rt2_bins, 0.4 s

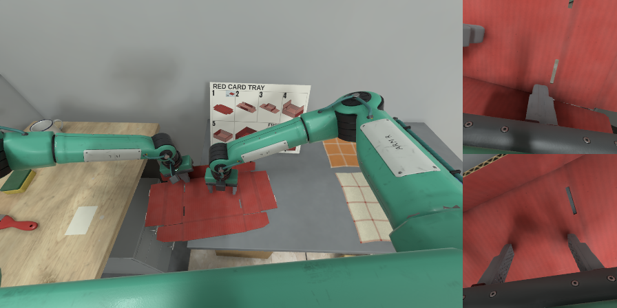R 481 3 880, 0 0 -100, -15 -99 0, 80. L 543 148 882, 1 -18 -98, -6 98 -18, 0. Base. Head -4 50. Camera 133 -5 1527, 63 -5 -77, -8 -100 0

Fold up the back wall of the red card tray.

0 128 128 128 128 128 128 69 146 128 128 128 128 128 255 128 128 128 128 128
